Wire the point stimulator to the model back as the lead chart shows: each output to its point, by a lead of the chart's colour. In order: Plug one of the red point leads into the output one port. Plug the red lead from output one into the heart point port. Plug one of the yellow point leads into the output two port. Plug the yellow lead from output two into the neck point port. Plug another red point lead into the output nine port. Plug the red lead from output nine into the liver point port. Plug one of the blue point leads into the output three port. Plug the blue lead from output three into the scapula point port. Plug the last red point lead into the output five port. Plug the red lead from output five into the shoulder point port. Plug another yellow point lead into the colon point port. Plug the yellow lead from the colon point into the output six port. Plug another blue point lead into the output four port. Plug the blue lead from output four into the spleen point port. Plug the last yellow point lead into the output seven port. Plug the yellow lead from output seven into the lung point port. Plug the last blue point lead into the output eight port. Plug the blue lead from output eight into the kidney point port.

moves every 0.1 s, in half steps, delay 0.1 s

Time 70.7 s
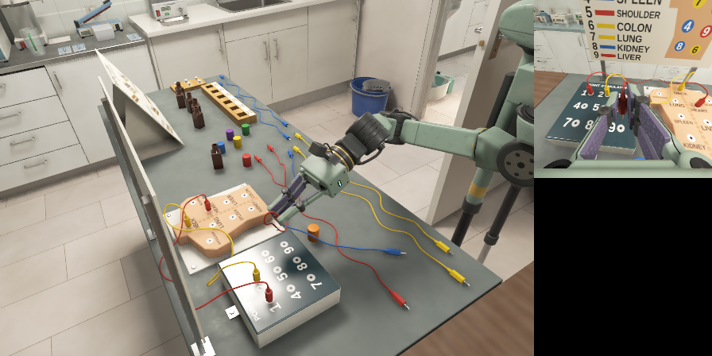C537 R500622376424537447442498581013e586635480

R504538500
R502522499
R497510499
R496506497
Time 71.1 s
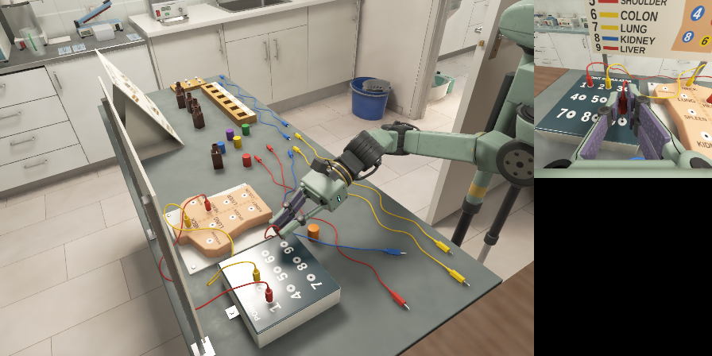C537 R500629376424534445440498580013e590645480

hold
hold
hold
R500506500
R500512500
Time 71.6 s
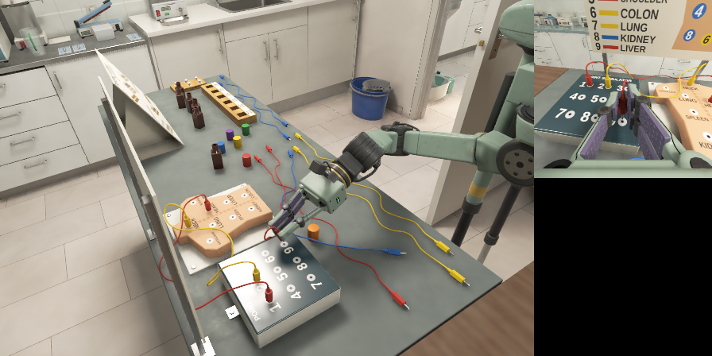C537 R500629376424534445440498580013e590645480

R500516500
R499516498
R501510502
R505504504
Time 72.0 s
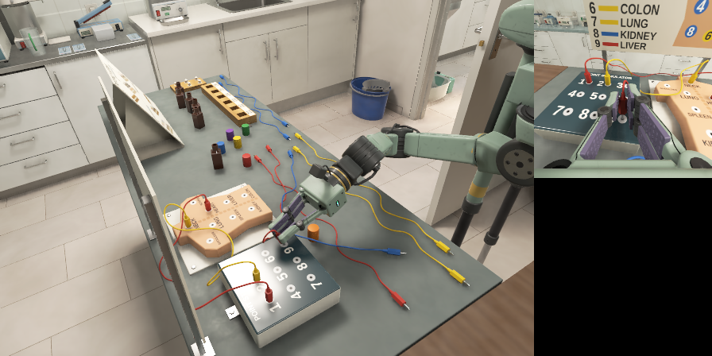C537 R500632376424534445440498580013e591648479

R508504507
R510504506
R510504506
R510504506
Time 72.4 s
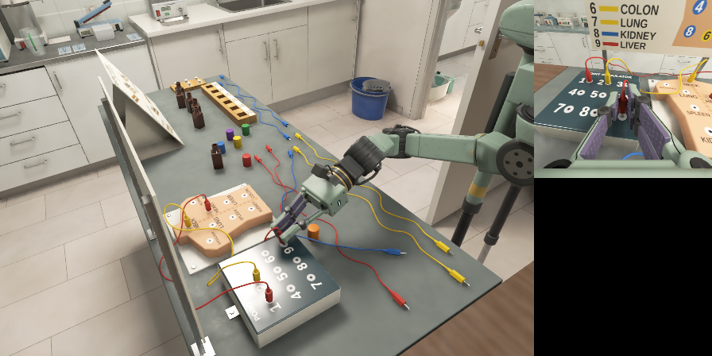C537 R501632377424533444440498580013e592648480

R506506503
hold
R499506498
R499506498
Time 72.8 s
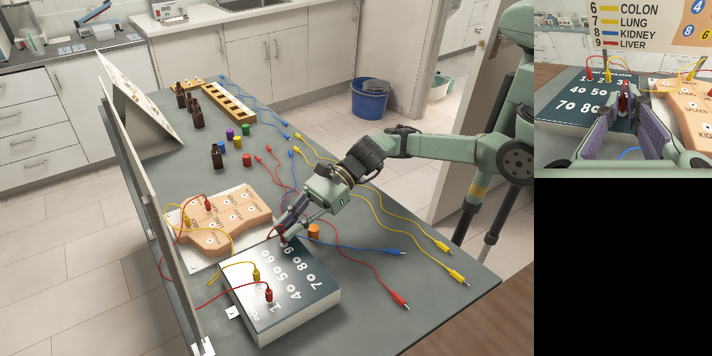C537 R502632377424533445441498580013e593649481

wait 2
R499508498503500496493
R499512498503500494500
R499518498
R499520498
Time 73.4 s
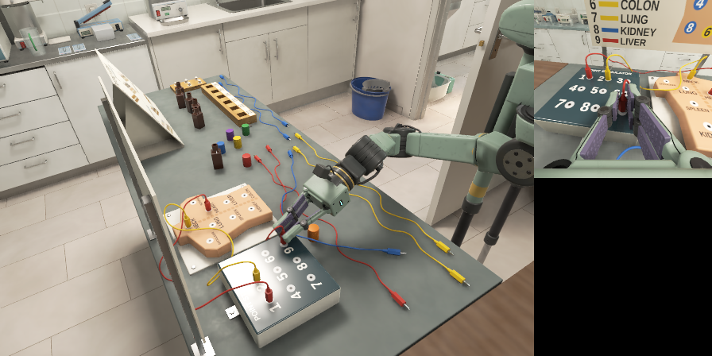C537 R502633377424535445440498580013e593648481

R499524498503500496500
R499526498
R498524496504500491500
R498516496506500490500
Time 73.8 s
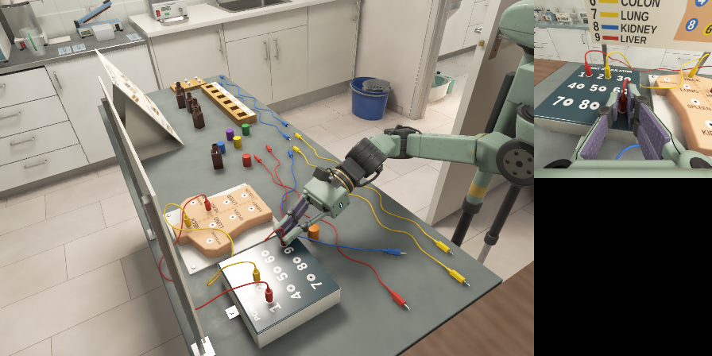C537 R502635377424535445440497580012e593649481

R499510498503500494500
R499504498499500498500
R500504500498500501500
R499502498498500501500
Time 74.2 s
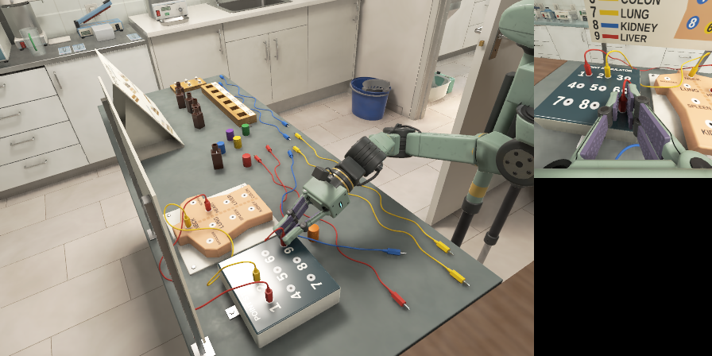C537 R502635377425537445440498580012e592648481

hold
R499502498
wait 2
R499502498500500500510
R499502498500500500508
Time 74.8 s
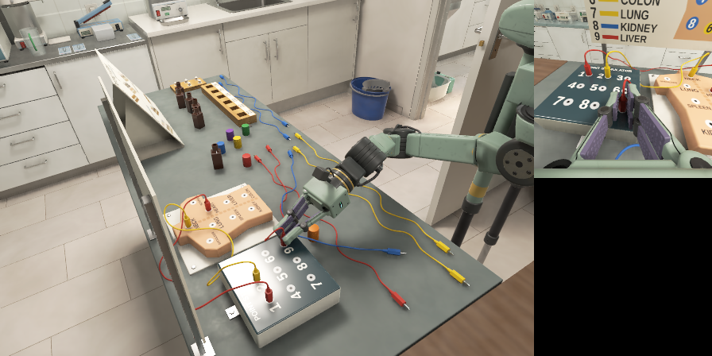C537 R502635377425536445441498580012e593649480

hold
hold
R511494508
R528486523e529492525
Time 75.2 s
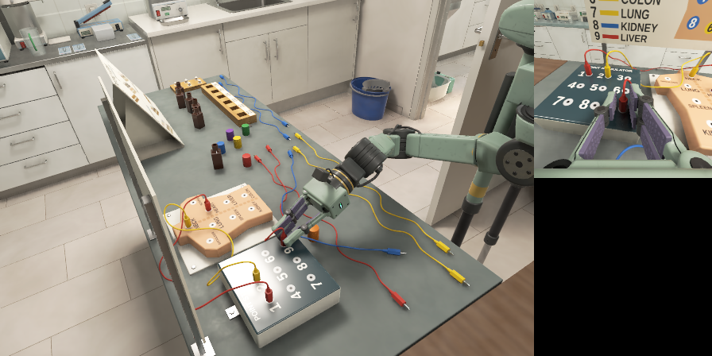C537 R502635377425537445440498580021e593649480

R542470543501498497500e544472540
R546456564503494494500
R536448576509486488500
R517444582516480483500
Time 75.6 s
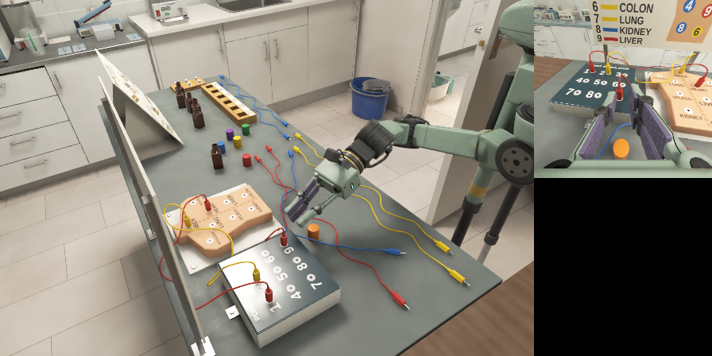C537 R510628387427539444438498579021e601644487

R497446579518474479500
R486452576520472478500e489430506
R483462575523472479500e478444496
R483472575524472480500
